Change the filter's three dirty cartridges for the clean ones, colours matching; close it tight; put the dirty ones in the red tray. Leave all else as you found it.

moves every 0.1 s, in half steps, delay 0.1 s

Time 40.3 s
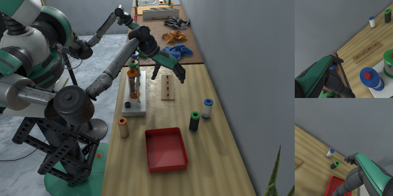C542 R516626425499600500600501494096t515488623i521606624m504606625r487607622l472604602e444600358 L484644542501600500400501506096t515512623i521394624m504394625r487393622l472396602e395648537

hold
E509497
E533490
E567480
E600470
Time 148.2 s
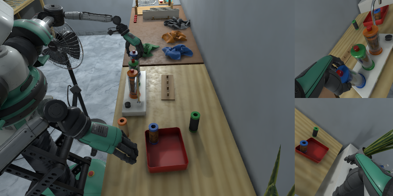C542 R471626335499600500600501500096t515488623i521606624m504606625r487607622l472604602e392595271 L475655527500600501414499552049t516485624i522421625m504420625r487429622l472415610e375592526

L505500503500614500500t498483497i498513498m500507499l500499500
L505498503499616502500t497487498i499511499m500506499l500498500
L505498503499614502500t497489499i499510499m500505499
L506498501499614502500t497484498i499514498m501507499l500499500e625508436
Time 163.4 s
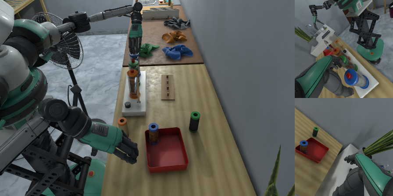C542 R471626335499600500600501500096t515488623i521606624m504606625r487607622l472604602e392595271 L475641527500600500514500599077t516499624i521407626m504408625r487407622l473407608e408598517

L500500500
hold
B500498500
B501489500
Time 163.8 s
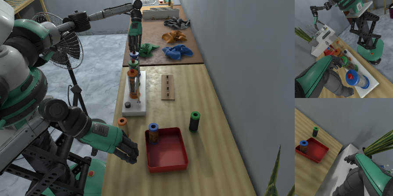C542 R472626335499600500600501500096t515488623i521606624m504606625r487607622l472604602e392595271 L475640527500600500514500599077t516499624i521407626m504408625r487407622l472406607e408597517

B503476499
B505465499
B506463498
B505471499
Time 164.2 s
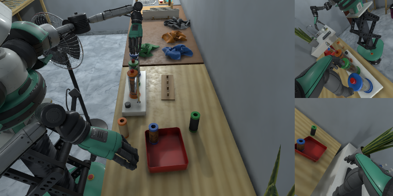C542 R472625328499600499600501500096t515488623i521606624m504606625r487607622l472604602e393595263 L476641519500600499514501599077t516499624i521407626m504408625r487407622l472406607e410597508

hold
hold
hold
hold
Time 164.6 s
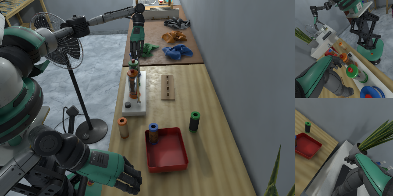C542 R474626317499600501600501500096t515488623i521606624m504606625r487607622l472604602e394595255 L478639508500600501515499599077t516499624i521407626m504408625r487407622l472406607e411597501

hold
hold
hold
hold
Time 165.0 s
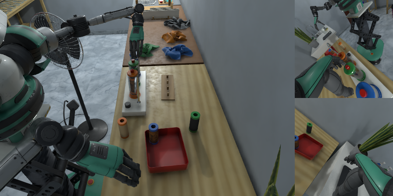C542 R474626319499600500600501500096t515488623i521606624m504606625r487607622l472604602e394595256 L478640510500600500515500599077t516499624i521407626m504408625r487407622l472406607e411597501

hold
hold
L499498497500498500500
L497496479500488500500
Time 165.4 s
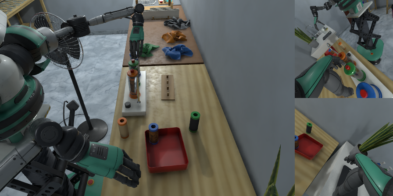C542 R474626319499600500600501500096t515488623i521606624m504606625r487607622l472604602e394595256 L478640511500600500515500599077t516499624i521407626m504408625r487407622l472406607e411597501

L491496464500476500500
L486496460500468500500
L487496463500468500500
L493496474500480500500
